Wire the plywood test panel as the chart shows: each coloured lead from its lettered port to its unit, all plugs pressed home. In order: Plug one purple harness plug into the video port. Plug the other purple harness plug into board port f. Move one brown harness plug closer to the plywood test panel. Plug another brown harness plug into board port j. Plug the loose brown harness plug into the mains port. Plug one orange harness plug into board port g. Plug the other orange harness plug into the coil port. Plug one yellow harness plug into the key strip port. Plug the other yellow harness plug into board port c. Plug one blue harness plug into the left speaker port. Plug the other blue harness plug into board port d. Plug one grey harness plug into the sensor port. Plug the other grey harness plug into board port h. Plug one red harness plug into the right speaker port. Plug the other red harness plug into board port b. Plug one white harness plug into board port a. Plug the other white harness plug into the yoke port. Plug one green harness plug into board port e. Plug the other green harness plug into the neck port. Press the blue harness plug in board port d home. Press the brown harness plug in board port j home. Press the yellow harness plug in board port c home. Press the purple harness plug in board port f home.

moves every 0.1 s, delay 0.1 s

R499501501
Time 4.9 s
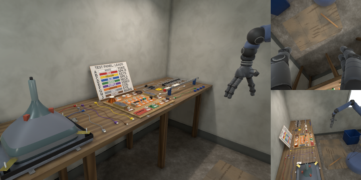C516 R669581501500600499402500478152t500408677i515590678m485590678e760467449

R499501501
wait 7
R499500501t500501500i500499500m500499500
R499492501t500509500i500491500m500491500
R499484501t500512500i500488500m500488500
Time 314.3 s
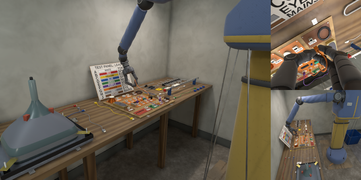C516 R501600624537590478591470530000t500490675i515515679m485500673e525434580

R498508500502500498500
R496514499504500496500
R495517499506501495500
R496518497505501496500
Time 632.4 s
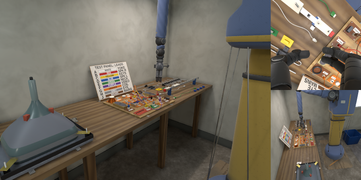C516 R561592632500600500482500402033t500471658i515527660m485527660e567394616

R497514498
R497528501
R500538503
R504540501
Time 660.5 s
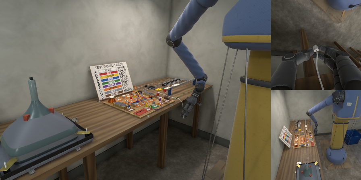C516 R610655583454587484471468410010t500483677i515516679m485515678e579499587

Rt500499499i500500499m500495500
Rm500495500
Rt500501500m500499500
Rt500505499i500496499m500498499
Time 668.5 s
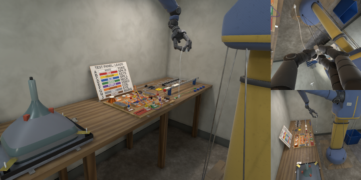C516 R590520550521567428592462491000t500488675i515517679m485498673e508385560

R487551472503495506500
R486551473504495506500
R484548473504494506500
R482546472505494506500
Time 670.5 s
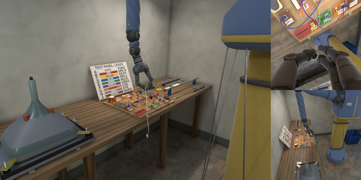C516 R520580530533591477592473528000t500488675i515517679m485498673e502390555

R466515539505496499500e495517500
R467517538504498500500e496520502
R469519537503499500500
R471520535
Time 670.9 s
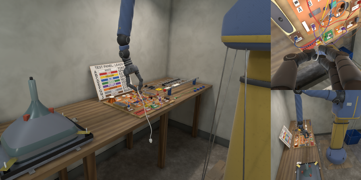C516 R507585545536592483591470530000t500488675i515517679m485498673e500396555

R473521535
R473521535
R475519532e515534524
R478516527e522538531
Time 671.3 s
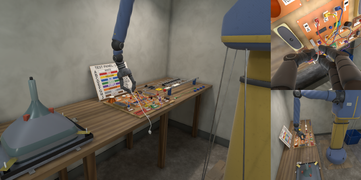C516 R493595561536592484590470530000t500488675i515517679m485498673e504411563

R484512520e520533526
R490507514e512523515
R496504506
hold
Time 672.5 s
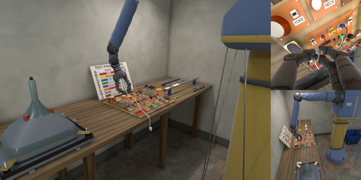C516 R487600569535592485591470530000t500488675i515517679m485498673e509419570

hold
hold
R502498501e505507505
Re508509508
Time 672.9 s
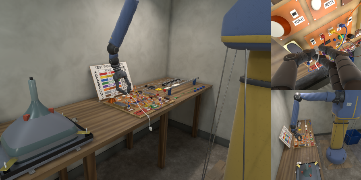C516 R487600569536592485591470530000t500488675i515517679m485498673e510419570

Re508509508
Re508509508
R502499499e509510509
Re509510509
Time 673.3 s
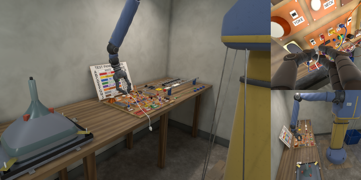C516 R487600570535592485591470530000t500488675i515517679m485498673e512420573

hold
Re507509508
hold
Re508510509
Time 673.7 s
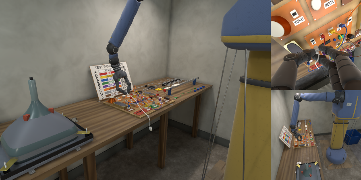C516 R487600570535592485591470530000t500488675i515517679m485498673e514422574

R501503501
R499509502500500499500
R500516503
R501520503500501499500e528557519
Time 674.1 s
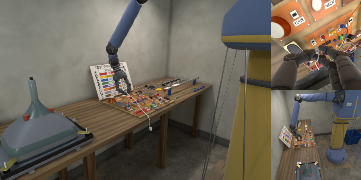C516 R486603570536592484590470530000t500488675i515517679m485498673e520432579

R503518501
R502513498500500500500
R503506497
hold
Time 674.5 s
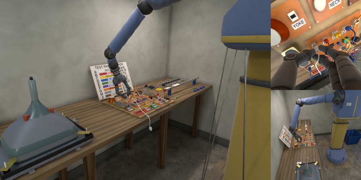C516 R486609570537592484590469529000t500488675i515517679m485498673e525443582

R502500499500500500500
hold
hold
hold
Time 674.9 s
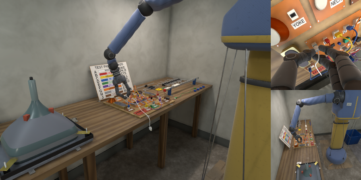C516 R486610570537591484590469530000t500488675i515517679m485498673e526444582

hold
hold
R503500500
R504501499
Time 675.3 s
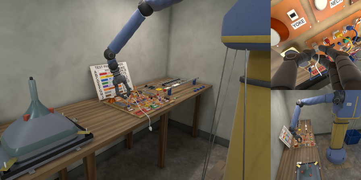C516 R486610570537591484590469529000t500488675i515517679m485498673e526444582

R504502499
R504502499
R503502499
R502502500
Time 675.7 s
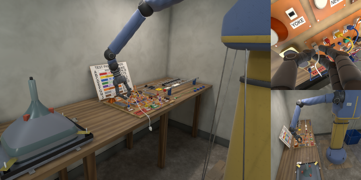C516 R487611570537591484590469529000t500488675i515517679m485498673e526445583

R502502500
R502499499
hold
R502499500
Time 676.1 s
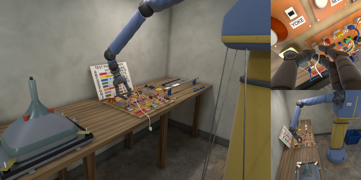C516 R487611569537591484590469529000t500489675i515517679m485498673e526446583

hold
hold
hold
R502501500
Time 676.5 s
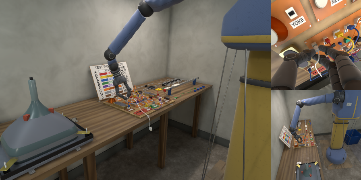C516 R487611569537591484590469529000t500489675i515517679m485498673e526445583

R502503500
R503505500
R503505500
R503506500
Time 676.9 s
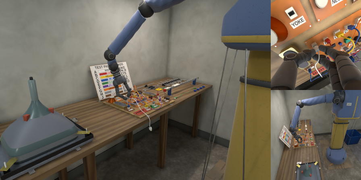C516 R487612569537591484590468529000t500489675i515517679m485498673e527447583

R503508500
R503509500
R503509500
hold
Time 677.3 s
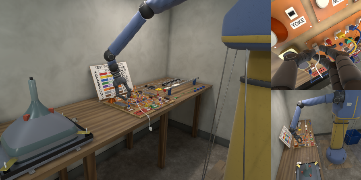C516 R487613569537591484590468529000t500490675i515518679m485498673e527450583

hold
hold
hold
R504503500
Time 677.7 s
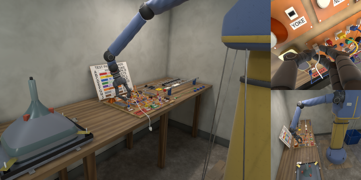C516 R486613569537591484590468529000t500490675i515518679m485498673e527451583

R504502500
R504500500
R504499500i500474490
Rt500514492i500482492m500499498
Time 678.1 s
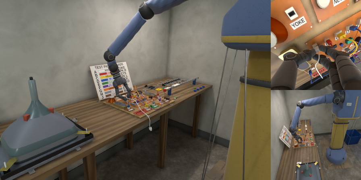C516 R487613569537592484590469530000t500489675i515518679m485498673e527449583

Rt500498499i500496497m500514503
Rt500486501i500506499m500523504
Rt500485502i500508500m500524505
Rt500485502i500509500
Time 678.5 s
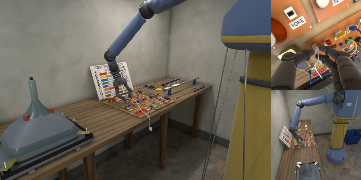C516 R487613570537591484590469530017t500478676i515520678m485517677e527449583

Rt500494501i500507501
Rt500499500i500506500
Rt500502500i500505501
hold
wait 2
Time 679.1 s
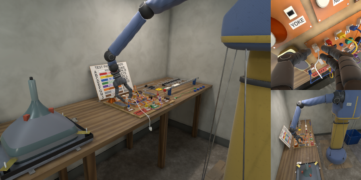C516 R487613569537591484590469530028t500474677i515526678m485524678e527449583

R500495500i500502501
R499490501
R496480502
R495473504t500497500i500503500m500503500
R494466503i500501499
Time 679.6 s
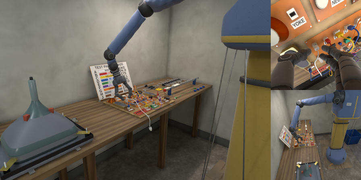C516 R485608570537592484590469529029t500474677i515528679m485524678e524440582

R497464502i500500499m500503500e476449485
R499461501e479447482
R501456499500502501500i500499500e483445482
R505455497501504500500t500498500i500501500m500502500
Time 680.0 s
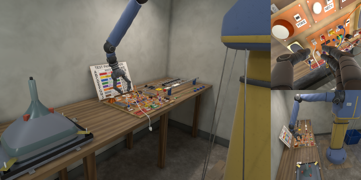C516 R483593571537592484590469529034t500471677i515528678m485527678e514415574

R511461492503509500500
R518471486506514500500
R524484480509521500500i500501500
R529494475510527500500
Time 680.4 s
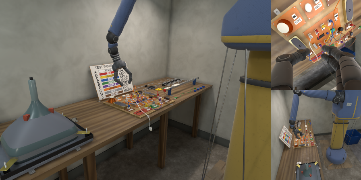C516 R488578567534593486594468512037t500469677i515529678m485529678e514396570

R532501471511531500500
R532502470511532500500
R533503470511532500500
R533503470511532500500
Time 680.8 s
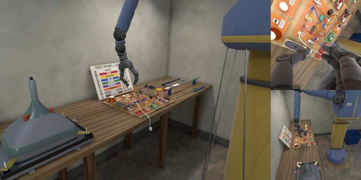C516 R500578555528595487589469466037t500469677i515529678m485529678e518391572

R533503470510532501500
R533502470510532501500
R533503470509532501500
R532504470508533502500
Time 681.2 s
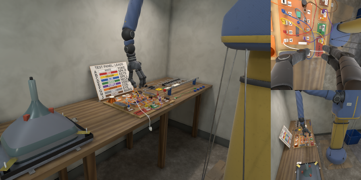C516 R513579542522597491563479426037t500469677i515529678m485529678e520391574

R531508471508533502500
R530511472507533502500
R529516473507532502500
R527519474506532503500
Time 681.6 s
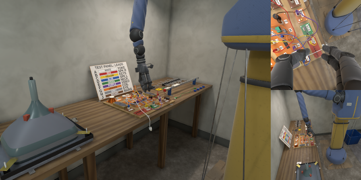C516 R525583530515599493522490403037t500469677i515529678m485529678e521399577

R526522474506532503500
R526522474505533503500
R526523474504533504500
R526523475504532504500
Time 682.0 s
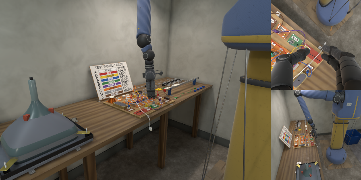C516 R535592520509600496475498403037t500469677i515529678m485529678e521415580

R525523475504531505500
R523523476504530506500
R520522481505525508500
R516522486506519510500
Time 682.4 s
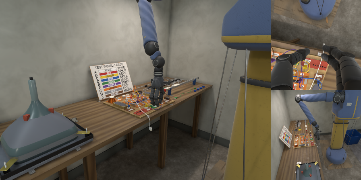C516 R545602510501600500436500423037t500469677i515529678m485529678e522435581

R510522491509511514500
R505522495511505516500
R503519498511502515500
R502516500510500513500
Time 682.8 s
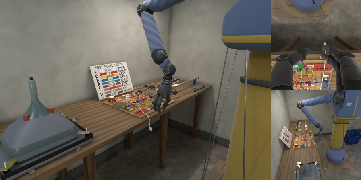C516 R548610507483598513426496433037t500469677i515529678m485529678e526457579

R502511500508499510500
R502507500505499507500
R501504500503500504500
hold
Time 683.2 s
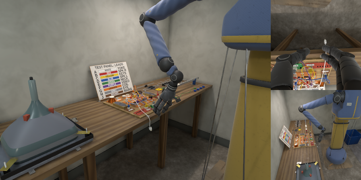C516 R548614507471593522426493433037t500469677i515529678m485529678e529467578

hold
R500500500
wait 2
R500501500
hold
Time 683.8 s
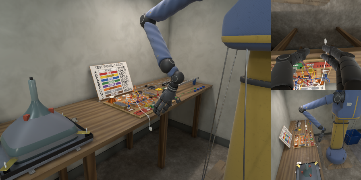C516 R548615507471593523426493433037t500469677i515529678m485529678e529468578

R500501500
hold
hold
hold
R501504496500498498500
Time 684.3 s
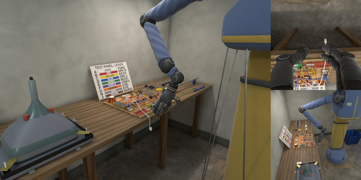C516 R547615507471593523426493433037t500469677i515529678m485529678e529468578

R501508492501495496500t500501500m500499500
R500514486501491492500t500504499i500497499m500497499
R498519481501488489500t500501500i500499500m500499500
R490521481500484486500
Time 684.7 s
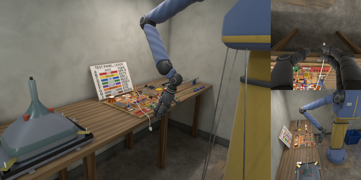C516 R547620502478595520435501424033t500471676i515528678m485528678e529473576

R483520483500483484500
R477518492500485486500
R476516499500489489500
R480516505500493493500
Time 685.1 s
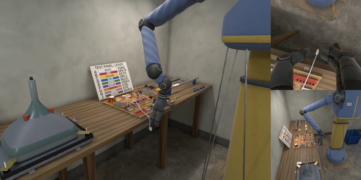C516 R540627498491598517452511413035t500471677i515528678m485528678e526476572

R486515506499496496500
R493512506
R496508504500500500500
R499504502
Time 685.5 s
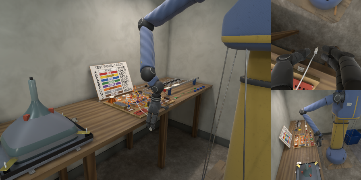C516 R534633500495599516457513411035t500471677i515528678m485528678e525476572

hold
hold
R500505501t500505500i500495500m500495500
R499510502
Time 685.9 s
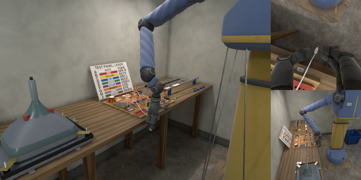C516 R534634501495599516457513411033t500471677i515528678m485527678e526477572

R497515503500501501500t500505500i500495500m500495500
R497517504t500502500i500499500m500498500
R498515503t500505499i500496499m500496499
R500511501t500502500i500499500m500498500
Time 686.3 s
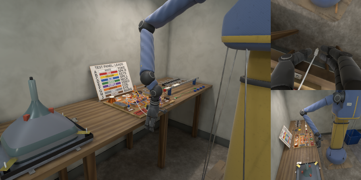C516 R532640502495598516456512411023t500477676i515523678m485523678e527480571

Rt500499500i500499500m500499500
R501502499t500498500m500501500
hold
Rt500504500i500497500m500496500
Ri500496500
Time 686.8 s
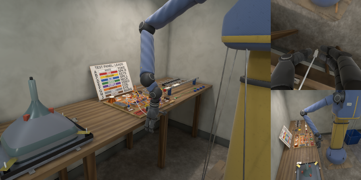C516 R532642502495599516456512411023t500477676i515522678m485522678e527481570

Rt500504500i500496500
Rt500504500i500496500m500495500
Rt500504500i500496500m500495500
Rt500504500i500496500m500495500
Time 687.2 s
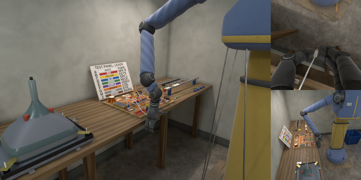C516 R532642502495599516456512411012t500482676i515517678m485516678e527481570

Rt500504500i500496500m500495500
Rt500504500i500496500m500495500
Rt500499500i500496500m500500499
Ri500495500m500500499
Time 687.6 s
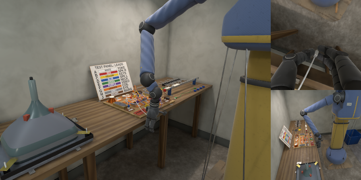C516 R532642502495599516456512411005t500486677i515513678m485513679e527481570

Ri500495500
Ri500499500
Rt500505499i500499499m500497499
Rt500510497i500496498m500493498
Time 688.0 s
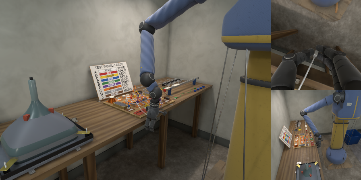C516 R532642502495599516456512411004t500484676i515509678m485513678e527481570

Rt500512496i500493497m500491497
Rt500509496m500490496
Rt500509496m500488495
Rt500505498i500498500m500491497
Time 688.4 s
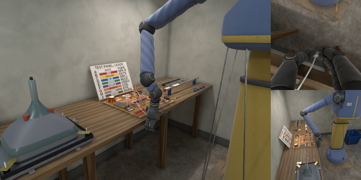C516 R532642502495599516456512411000t500488675i515506676m485513678e527481570

hold
R501500500501500500500
R502500500502500501500
R502500499503500502500
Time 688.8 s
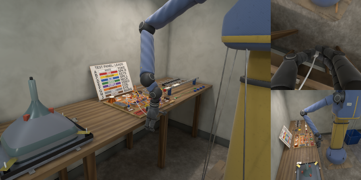C516 R532642502495598517456513411000t500488676i515506677m485512678e527482570

R503500499504500503500
R502500498505500503500
R503500498505499503500
R502500498504499503500t500506497m500490496
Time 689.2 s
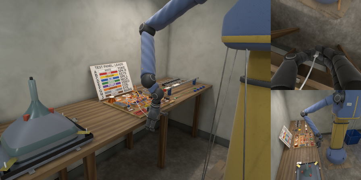C516 R533642502491597522456516412000t500488676i515506677m485512678e528486568

R502500499t500506498i500499499m500491497
hold
hold
hold
